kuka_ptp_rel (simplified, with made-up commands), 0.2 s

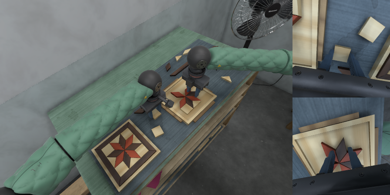R joints 44 65 -42 124 -102 103 143, 618 -383 52, 0 1 -100, -100 6 0, 36. L joints 91 11 -97 97 -90 83 -99, 686 -184 39, -1 0 -100, 9 100 0, 40. Torso joints 584. Camera 381 62 668, 50 -35 -79, -70 -70 -13

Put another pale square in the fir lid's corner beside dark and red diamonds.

R: PTP_REL {A1 0.80, A2 -0.02, A3 0.35, A4 -0.14, A5 0.75, A6 0.78, A7 -0.04}
L: PTP_REL {A1 0.59, A2 -0.09, A3 0.56, A4 0.12, A5 0.65, A6 0.60, A7 0.14}
L: GRIP(30.9)
